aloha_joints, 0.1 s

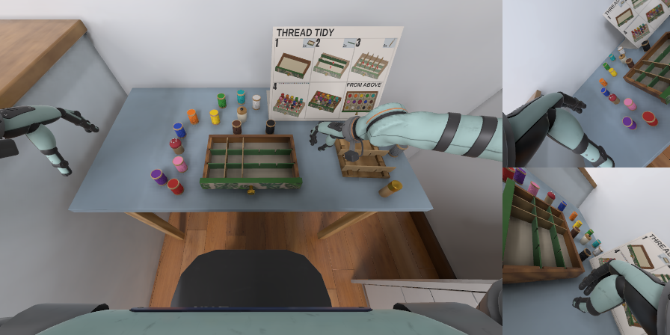R joints 69 79 -78 118 69 -37 42, 483 -207 82, 6 6 -100, 78 62 9, 14, tips 13 26 105, 17 53 106, 3 53 105. L joints -25 95 54 143 110 -89 80, 338 322 258, 0 0 -100, -100 0 0, 81, tips 13 10 103, 18 -89 104, 3 -89 105. Torso joints 241. Base. Head 0 52. Camera 132 0 531, 51 0 -86, 0 -100 0
[-0.437, 1.658, 0.948, 2.496, 1.915, -1.559, 1.393, 1.00, 0.013, 0.010, 0.103, 0.018, -0.089, 0.104, 0.003, -0.089, 0.105, 1.209, 1.380, -1.362, 2.066, 1.211, -0.646, 0.739, 0.18, 0.013, 0.026, 0.105, 0.017, 0.053, 0.106, 0.003, 0.053, 0.105, 0.241, 0.000, 0.000, 0.000, -0.001, 0.901]

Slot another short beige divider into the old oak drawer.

[-0.437, 1.659, 0.947, 2.496, 1.914, -1.559, 1.394, 1.00, 0.013, 0.010, 0.103, 0.018, -0.089, 0.104, 0.003, -0.089, 0.105, 1.142, 1.446, -1.323, 2.078, 1.111, -0.672, 0.907, 0.18, 0.013, 0.026, 0.105, 0.017, 0.053, 0.106, 0.003, 0.053, 0.105, 0.241, 0.000, 0.000, 0.000, -0.001, 0.901]
